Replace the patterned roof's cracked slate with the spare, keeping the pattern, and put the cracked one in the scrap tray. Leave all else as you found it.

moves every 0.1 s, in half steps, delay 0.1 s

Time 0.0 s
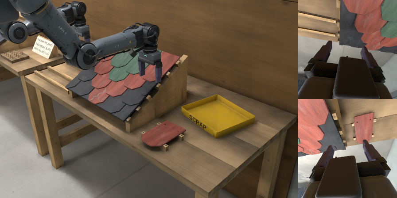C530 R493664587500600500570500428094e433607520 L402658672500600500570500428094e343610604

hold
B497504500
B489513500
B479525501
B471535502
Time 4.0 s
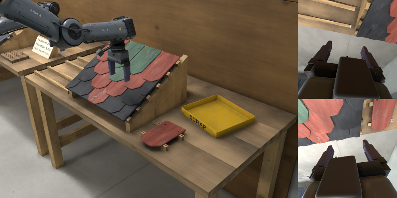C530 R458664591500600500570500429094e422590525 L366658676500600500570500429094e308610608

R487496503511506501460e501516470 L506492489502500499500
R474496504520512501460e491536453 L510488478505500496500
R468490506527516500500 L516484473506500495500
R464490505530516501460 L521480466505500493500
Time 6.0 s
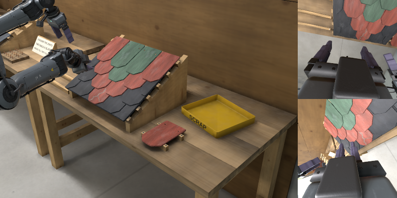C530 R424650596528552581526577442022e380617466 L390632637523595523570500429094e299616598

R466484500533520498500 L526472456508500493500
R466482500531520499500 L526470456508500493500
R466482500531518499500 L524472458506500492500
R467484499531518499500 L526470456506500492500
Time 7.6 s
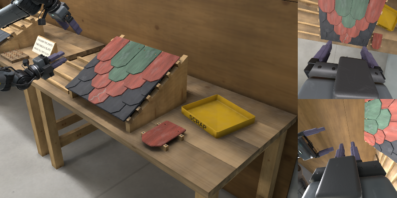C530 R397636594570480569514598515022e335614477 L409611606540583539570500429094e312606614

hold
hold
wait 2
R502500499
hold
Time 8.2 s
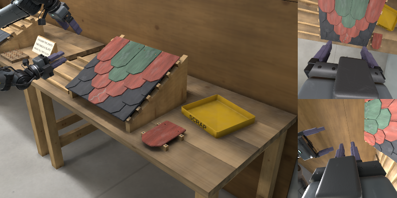C530 R397636594570480569514598514022e335614477 L409611606540583539570500429094e312606614

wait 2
R500502500 L500502500
R500508500e500508500 L500508500e500506503
R500516500e500518500 L500516500e501516502
R500524500e500528500 L500524500e501526502
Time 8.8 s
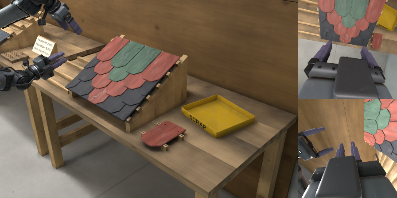C530 R397637594570480569514598514022e335614477 L409612606540583539570500429094e311606614

R500532500e500534500 L500532500e501534502
R500540500e498540501 L500540500e500540500
R500548500e500542503 L500546500e497542500
R500552500e501542504 L500552500e496542501
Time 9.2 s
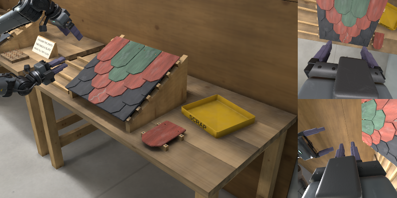C530 R397645594570480569514598514022e335621477 L409619606540583539570500429094e312613614

R500546500e500542503 L500548500e497542500
R500540500e500542500 L500542500e499542498
R500540500e500540500 L500538500e500540500
R500542500e500540500 L500540500e500540500
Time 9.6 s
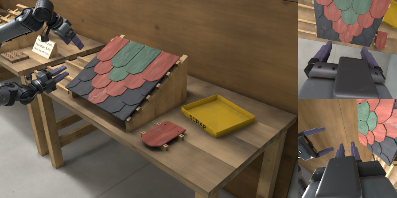C530 R397654594570480569514598515022e335631478 L409629606540583539570500429094e311623614

R500538500e500540500 L500538500e500540500
R500538500e500540500 L500540500e500540500
R500540500e500540500 L500538500e500540500
R500538500e500540500 L500538500e500540500
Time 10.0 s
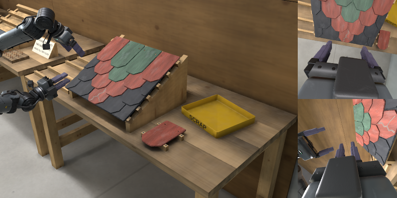C530 R397664594570480569514598514022e335640478 L409639606540583539570500429094e311631614

R500540500e500540500 L500540500e500540500
R500540500e500540500 L500540500e500540500
R500538500e500540500 L500538500e500540500
R500540500e500540500 L500540500e500540500
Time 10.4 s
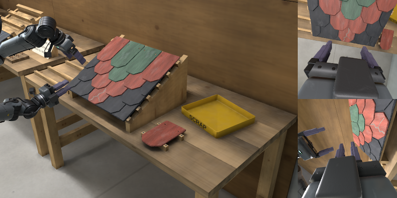C530 R397673594570480569514598514022e335648478 L409648606540583539570500429094e311640614

R500540500e500540500 L500540500e500540500
R500540500e500540500 L500540500e500540500
R500538500e500540500 L500538500e501540502
R500542500e500542500 L500542500e500540500
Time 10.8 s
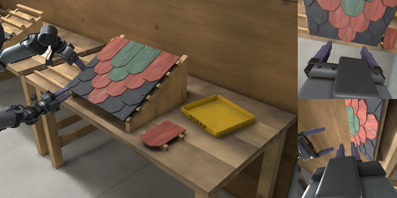C530 R397682594570480569514598514022e335657478 L409656606540583539570500429094e311649614

R500542500e500542500 L500542500e500542500
R500542500e500542500 L500542500e500542500
R500540500e500542500 L500540500e500542500
R500538500e500540500 L500538500e500540500
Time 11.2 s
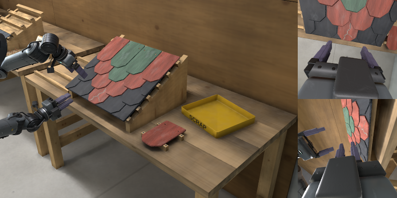C530 R397690594570480569514598514022e335667478 L409665606540583539570500429094e311658615

R500538500e500540500 L500538500e500540500
R500540500e500540500 L500540500e500540500
R500538500e500540500 L500538500e502540499
R500532500e499540498 L500532500e503538500
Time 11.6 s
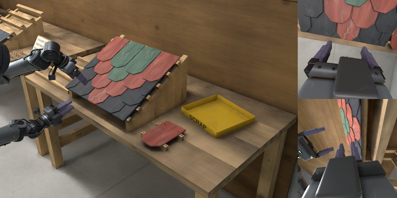C530 R397700594570480569514598514022e335676478 L409674606540583539570500429094e311667614

R500524500e499536496 L500524500e506534500
R500516500e500524497 L500516500e503522500
R500508500e500508500 L500508500e500508500
R500504500e498500501
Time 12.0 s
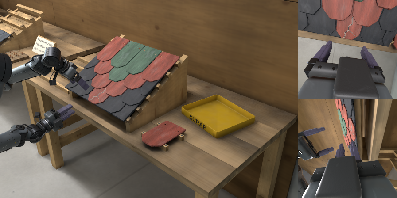C530 R397705594570480569514598515022e335683477 L409680606540583539570500429094e312675614

Re498500501
hold
hold
R505500506502500499500 L505518503498500501500
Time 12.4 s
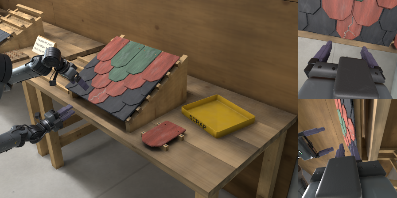C530 R397706594570480569514598514022e335683477 L409680606540583539570500429094e312675615

R512498511 L511540509497500505500
R517496517 L516560515494500508500
R520496520 L519576518491500508500
R524498524502500499500 L520582520491500508500
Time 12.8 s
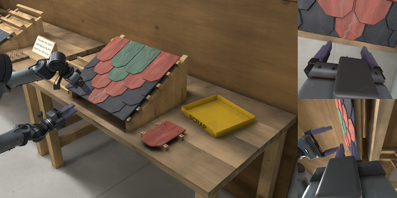C530 R399705596570479568515598515022e336684479 L411688608537585537570500429094e311677611

R529496528 L519578518492502509500
R532494531 L517562514492502507500
R531494529502500499500e531510526 L513548512494500505500
R525496526e538512523 L508532509
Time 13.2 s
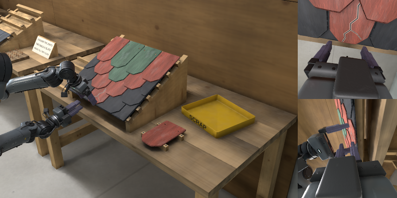C530 R406704603570477568516597516022e340686485 L415706612531590530570500428094e311680603

R522496523 L507520508
R520498520500500497500 L505512506
R516498515 L504508505
R512498511500500500500 L505502503
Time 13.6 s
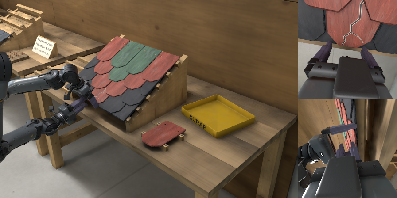C530 R411703608569476568517597517022e346687490 L417710614530591530570500429094e312680601

R509500508 L508500506
R507500505 L512496511
R505498503 L516492515
L517492520
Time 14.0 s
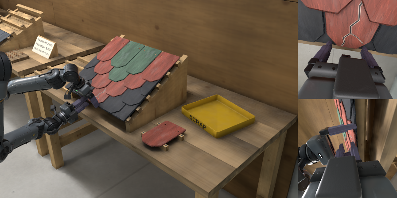C530 R412703609569476568517597517022e347688492 L417710614530591529570500428094e313680600

L514490517
L512484514498498501500
L510476512495498504500
L508466509492498507500
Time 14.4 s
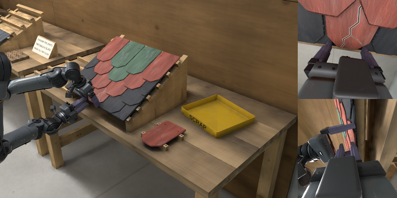C530 R412703609569476568517597517022e347688492 L418709615527592527570500428094e315680599

L507460508492498507500
L508460509492498507500
L509462511494498505500
L510466512497498503500
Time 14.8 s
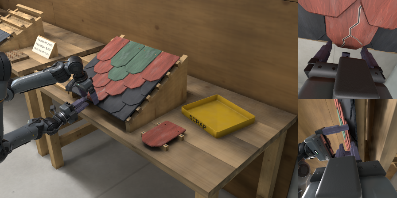C530 R412703609569476568517597517022e347688492 L417705613520596519570500428094e320678596

R508496509 L512470514498498501500
R520492520
R529490530
R524492524
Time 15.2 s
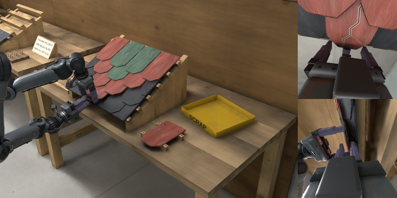C530 R414703610569476568517597517022e348688493 L416702613515598515570501428094e324676594

R512494514
hold
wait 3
R507496508
R509494511
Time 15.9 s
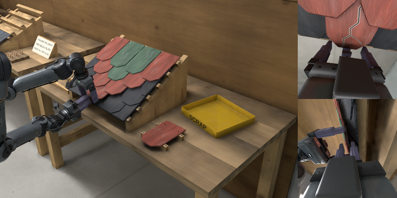C530 R416702612569476568517597517022e349688496 L416702613515598515570501428094e324677594

R510494512
hold
hold
hold
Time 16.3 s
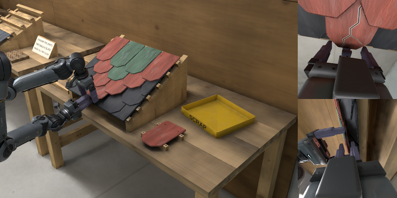C530 R416702613569476568517597517022e350688496 L416702613515598515570501428094e324677594

R525490526e529504515
R545482543e544504533
R550474549e537500537
R542476543
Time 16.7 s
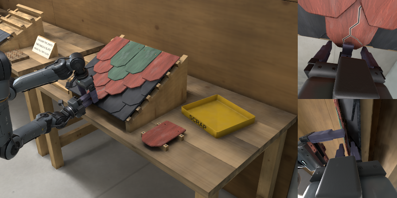C530 R422699618569476568517597517022e355688500 L416702613515598515570501428094e324677594

R536480535
R531486529498500501500e523498520
R519492518e519500510
hold
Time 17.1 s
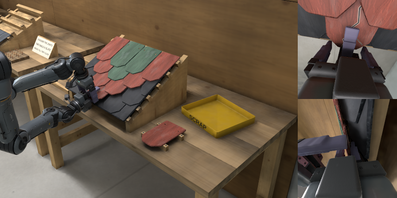C530 R427696624570477568516597516022e360688506 L416702613515598515570501428094e324676594

hold
R507496508502500499477
R507498508
hold
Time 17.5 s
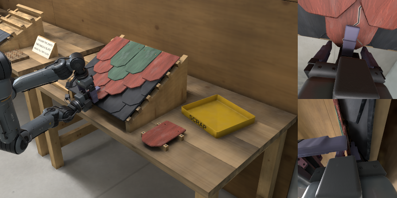C530 R428696624569477568517597516022e361688507 L416702613515598515570501428094e324676594

hold
hold
hold
hold
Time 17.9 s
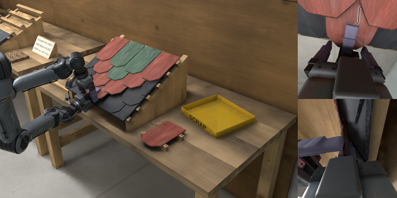C530 R428697624569475568518597517009e362688507 L416701613515598515570501428094e324676595

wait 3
R505494506
hold
hold
L507492508
L498494501
R504490505500500500500 L492492494505500493500
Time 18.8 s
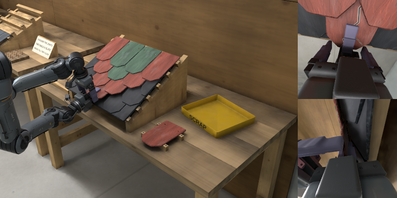C530 R428697624569476568517597517009e361688507 L416701613515598516570501428094e323677595

R501486502502500499500 L488486489505500493500
R500482500 L488480489506500492500
R496482495 L491472492511500488500
R488488489505500496500 L491460492517500483500
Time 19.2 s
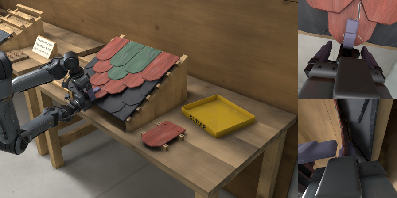C530 R428696624569477568517597516009e361688506 L414698611520596519570500428094e319679596

R479498481 L488450489520498480500
R469508471505500496500 L487452488520500480500
R466512466505500496500 L490458488518500481500
R464522465506500495500 L492466491514500485500
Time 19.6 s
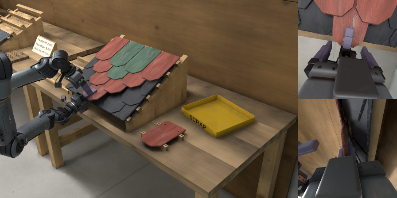C530 R424696620569476568517597517009e358689501 L411689608533588533570500429094e313678606

R464530465508500493500 L495476494508500491500
R466536466506500492500 L497488497
R467538468506498492500 L499496498502500499500
R469534471509500492500
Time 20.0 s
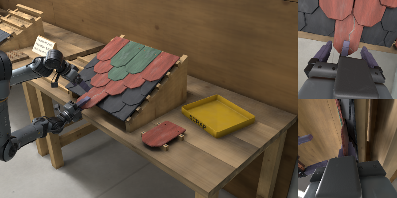C530 R415704612569472567520596519009e353689496 L410683607540583539570500429094e311676613

R471530472509500492500
R472524474
R471516472
R467510468500500500500
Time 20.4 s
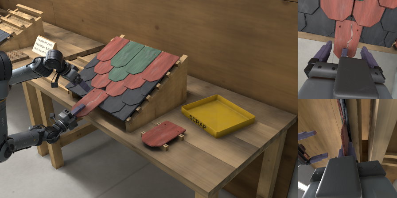C530 R409711606567467566523594523009e350688495 L410683607540583539570500429094e311675614

R466504466
R479500479
R495498494
hold
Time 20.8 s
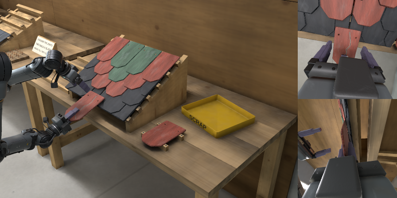C530 R403712600568468566523595523009e346687489 L410683607540583539570500429094e311675614

L501500502
hold
hold
R500500500
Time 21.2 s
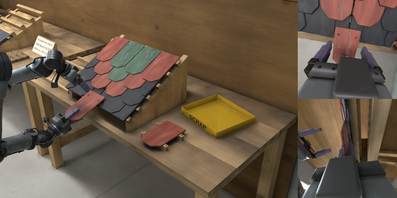C530 R403712600568468566523595523009e346687489 L410683607540583539570500429094e311675614

R497500497
R496502495
R496502495
hold
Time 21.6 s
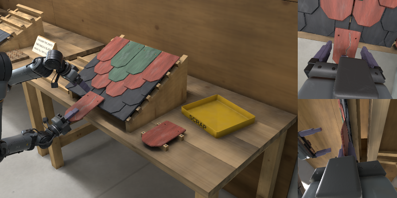C530 R403712600568468566523595523009e345687489 L410683607540583539570500429094e311675614

hold
R509482489498500501500e509502477
R519466476494500505500e511500448
R529452457491500511500e508496424
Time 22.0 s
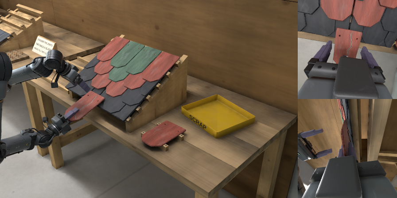C530 R404710598568470567521595521009e346687487 L410683607540583539570500429094e311675614

R538446440491502511500e509492413
R548456430491502508500e513488417
R557470422495504507500e515484423
R561480418497506505500e516482430
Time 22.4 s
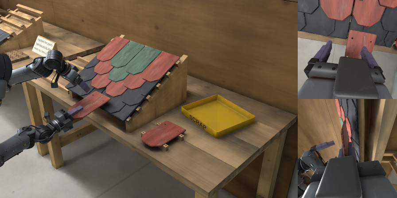C530 R413701584571482568513598513009e348686469 L410683607540583539570500429094e311675614

R561486418497506505500e518480432
R560488416497504505500
R561488415498506504500
R561488415497506503500
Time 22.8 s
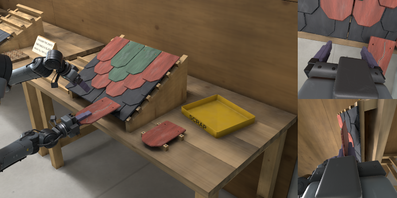C530 R426698566574488566508599509009e352681453 L410683607540583539570500429094e311675614

R561490415495506504500
R561488415497506505500
R561488415497504505500
R561488418497504505500e530460443
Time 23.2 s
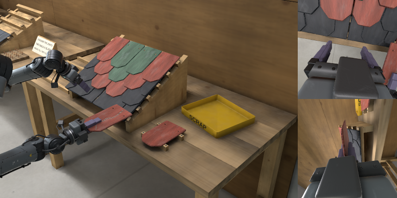C530 R440696547577494563504600505009e356674440 L410683607540583539570500429094e311675614

R561488418497506505500e529458445
R560488416495506504500
R560488416495506504500
R561490415497506505500
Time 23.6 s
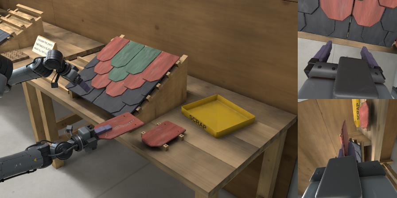C530 R452694531579499561500600502009e363664428 L410683607540583539570500429094e311675614

R561490415497506505500
R561490415495504504500e526448459
R560488416495504504500e525446462
R561486415497506505500e521450469
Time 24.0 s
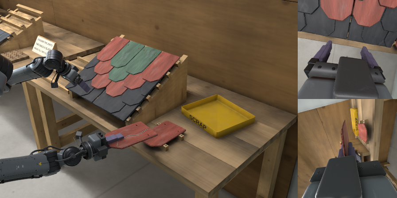C530 R467692510581506558494600497009e368653418 L410683607540583539570500429094e311675614

R561488415497506505500e515456474
R560488416495506504500e491478487
R560490416494506505500e469502501
R559490415497506505500e468518509
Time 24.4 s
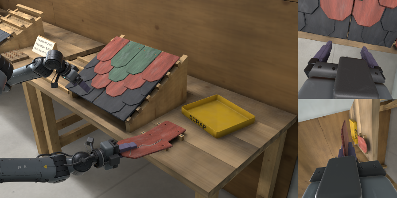C530 R480689492583513554489599494009e370644413 L410683607540583539570500429094e311675614

R559488415497506505500e475526514
R557488419495506504500e484532519
R550488430497506503500e494534521
R539490445497504503500e501530520
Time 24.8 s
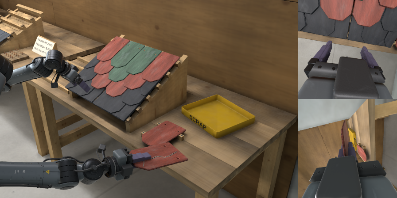C530 R493688474584519551484598491009e366649416 L410683607540583539570500429094e311675614

R528492459e505522515
R516496478500502500500e504512507
Re501506504
hold
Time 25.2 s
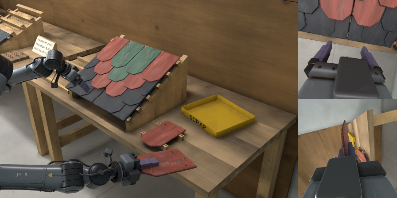C530 R498687466585521549481598490009e366653418 L410683607540583539570500429094e311675614

hold
B501500501
B502498508
B505496520
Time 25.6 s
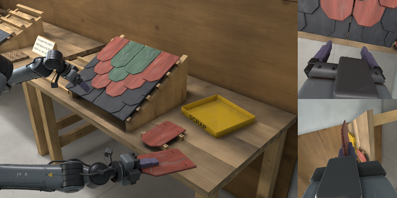C530 R498687467584521549482598490009e366653419 L410683607540583539570500429094e311675614

B509495535
B512493548
B515492558
B517491565
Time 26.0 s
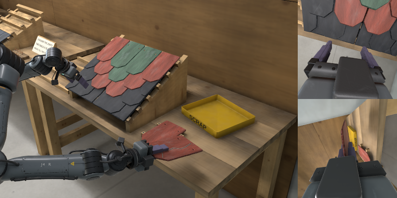C530 R507687485579521557483598488009e381653425 L405683617536583543577500436094e306675614

B518490570
B518489571
B518490569
B517491564
